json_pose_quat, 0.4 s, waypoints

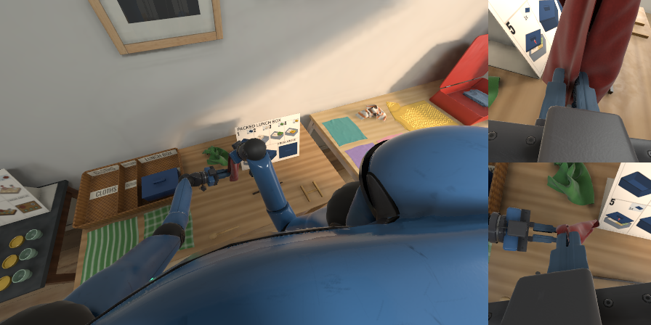R 498 -130 1120, 57 14 -81, 31 -95 5, 2. L 526 -85 918, 7 -94 -34, -100 -7 0, 14. Base. Camera 94 -24 1726, 49 -18 -85, -35 -94 0
{"right": {"position": [0.498, -0.130, 1.120], "rotation": [0.025, -0.938, -0.160, -0.308], "gripper": 0.002}, "left": {"position": [0.526, -0.085, 0.918], "rotation": [0.392, 0.601, -0.556, 0.420], "gripper": 0.014}, "base": [0.000, 0.000, 0.000]}

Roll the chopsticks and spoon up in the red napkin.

{"right": {"gripper": 0.001}, "left": {"rotation": [0.392, 0.600, -0.556, 0.420], "gripper": 0.000}}
